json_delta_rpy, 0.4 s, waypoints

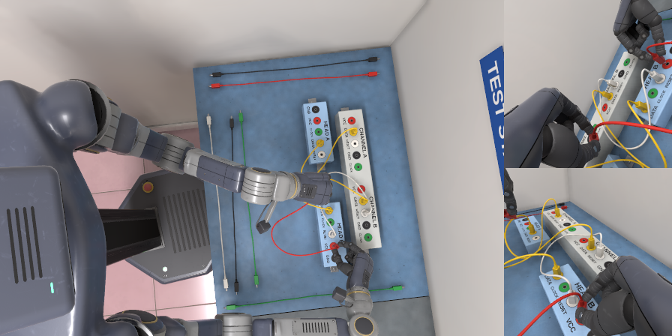R 557 -181 899, -31 50 -81, 84 55 2, 0, tips 16 37 124, 16 59 125, 6 45 63, -10 43 56, -22 42 51. L 527 -4 988, 31 21 -93, -84 51 -17, 0, tips 15 -36 124, 16 -57 125, 7 -45 63, -10 -43 56, -22 -42 51. Base. Camera 349 -27 2012, 2 11 -99, 97 -23 0

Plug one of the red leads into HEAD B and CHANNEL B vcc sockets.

{"right": {"position": {"x": -2.3, "y": -0.8, "z": -9.0}, "rotation": {"roll": 2.3, "pitch": 0.8, "yaw": 0.0}, "thumb": {"thumb_x": 2.1, "thumb_y": 13.2, "thumb_z": -4.3}, "index": {"index_x": 2.0, "index_y": -13.6, "index_z": -4.8}, "middle": {"middle_x": -0.1, "middle_y": -0.5, "middle_z": 0.5}, "ring": {"ring_x": 0.2, "ring_y": -0.1, "ring_z": 0.1}, "little": {"little_x": 0.7, "little_y": -0.8, "little_z": 0.8}}, "left": {"position": {"x": 0.0, "y": -0.1, "z": 0.1}, "rotation": {"roll": 0.1, "pitch": 0.0, "yaw": 0.1}, "thumb": {"thumb_x": 2.3, "thumb_y": -13.2, "thumb_z": -4.7}, "index": {"index_x": 2.0, "index_y": 12.9, "index_z": -4.4}, "middle": {"middle_x": 0.0, "middle_y": -0.1, "middle_z": 0.0}, "ring": {"ring_x": -0.6, "ring_y": 0.5, "ring_z": 0.6}, "little": {"little_x": 0.5, "little_y": 0.3, "little_z": 0.0}}, "base": {"forward": 0.1, "left": -0.1, "turn_left": 0.0}}
